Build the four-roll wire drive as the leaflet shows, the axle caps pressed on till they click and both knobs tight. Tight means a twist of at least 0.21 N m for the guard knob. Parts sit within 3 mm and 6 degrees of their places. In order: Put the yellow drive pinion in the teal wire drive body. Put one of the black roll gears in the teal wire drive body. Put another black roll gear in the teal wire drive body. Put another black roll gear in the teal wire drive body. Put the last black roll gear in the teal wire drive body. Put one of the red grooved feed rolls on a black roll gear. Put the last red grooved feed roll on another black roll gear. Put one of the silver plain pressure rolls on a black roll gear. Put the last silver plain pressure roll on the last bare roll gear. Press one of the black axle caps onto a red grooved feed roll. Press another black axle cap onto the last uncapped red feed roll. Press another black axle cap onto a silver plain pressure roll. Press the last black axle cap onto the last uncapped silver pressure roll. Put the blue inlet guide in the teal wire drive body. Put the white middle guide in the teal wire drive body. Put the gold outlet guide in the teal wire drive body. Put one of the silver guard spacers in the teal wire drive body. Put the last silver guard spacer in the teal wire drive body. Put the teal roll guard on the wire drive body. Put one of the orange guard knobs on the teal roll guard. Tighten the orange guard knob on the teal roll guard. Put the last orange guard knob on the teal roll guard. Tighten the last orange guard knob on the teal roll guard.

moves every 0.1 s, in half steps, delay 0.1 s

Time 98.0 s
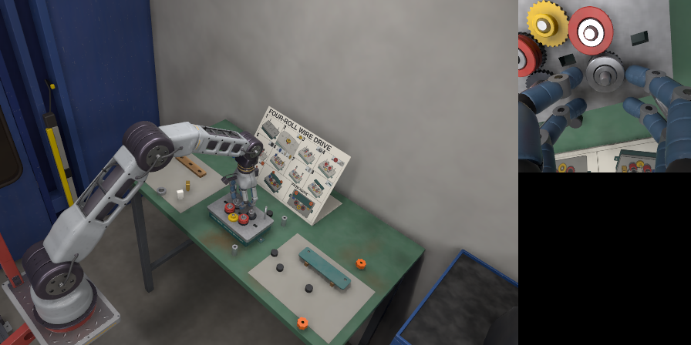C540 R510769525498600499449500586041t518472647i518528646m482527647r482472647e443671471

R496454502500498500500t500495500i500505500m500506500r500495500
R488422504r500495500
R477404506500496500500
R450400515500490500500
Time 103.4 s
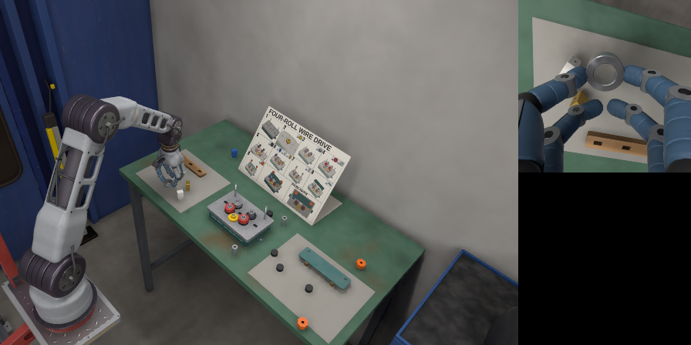C540 R445767546501600499413501549031t519477647i518525647m482509643r482491643e408655475

R612478457496500492500t500517494i500475491m500493497r500507497
R615484456496500492500i500476491
R615490456496500492500t500515495i500478493m500497499r500503499
R613490455496500492500t500514495i500479493m500498499r500502499
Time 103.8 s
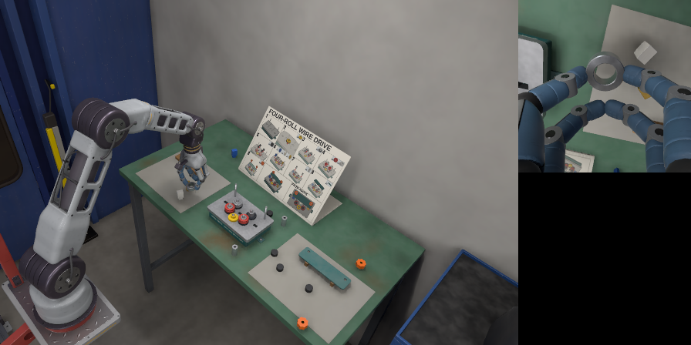C540 R468761537506600497413507549031t519478647i518524647m482506642r482494642e416655471

R615490456496500492500i500480494m500499500r500501500
R615490456496500492500t500513496
R615492456497500491500i500481494m500499500r500501500
R615490456497500491500t500512496m500500499r500501500
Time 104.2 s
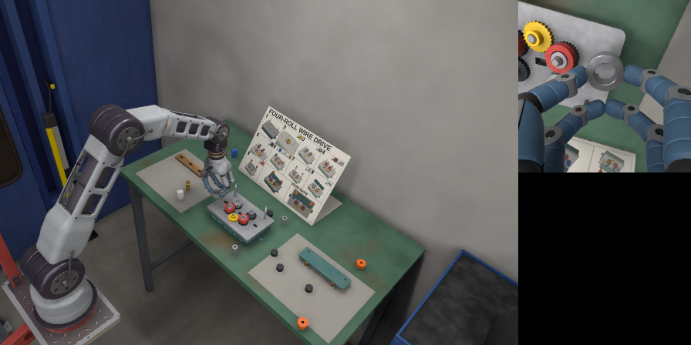C540 R492759527510599494413512548031t519478647i518525647m482507642r482493642e426659469

R610496457496500492500i500482494m500501500r500499500
R600502460
R577512470498500496500
R548520481i500481494m500499500r500501500
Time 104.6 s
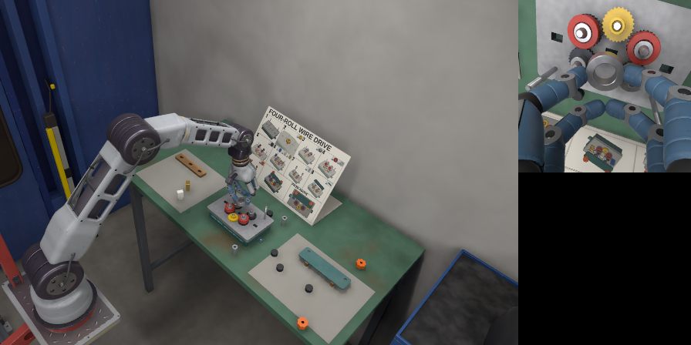C540 R514758518515599491414517548031t519478647i518525647m482508642r482492642e436664467

R522524493499500497500
R508522498t500513495i500480493m500498499r500502499
R500514500t500513496
Ri501481494
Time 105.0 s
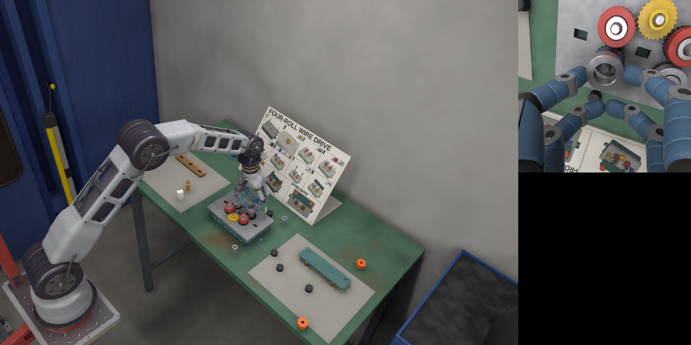C540 R521763515516598491414518548031t519478647i518525647m482508642r482493642e441667467

Ri501480494
hold
hold
R499502502498500499500
R499506502
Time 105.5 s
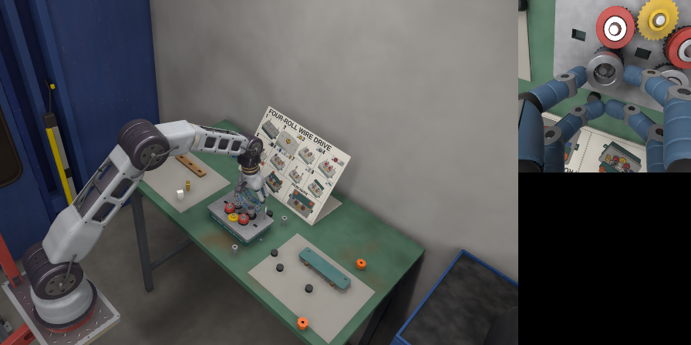C540 R521763515516598491414519548031t519477647i518524647m482507642r482493642e441667468

R499510502
R500508500i501481494
R501506498
hold
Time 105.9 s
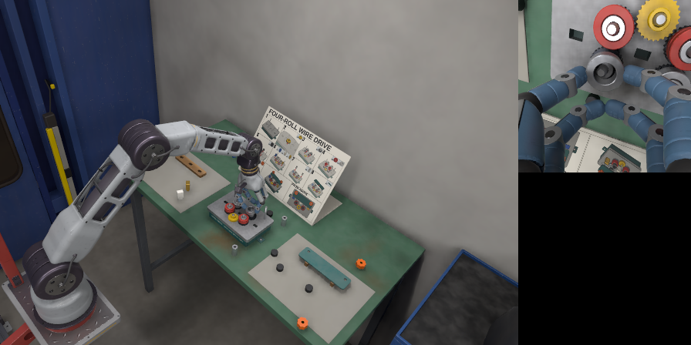C540 R520765515517598490414519548031t519477647i518524647m482507642r482493642e441668468

R504504498501500503500
R506504499504500508500
R507504497507500514500
R504502498511500517500
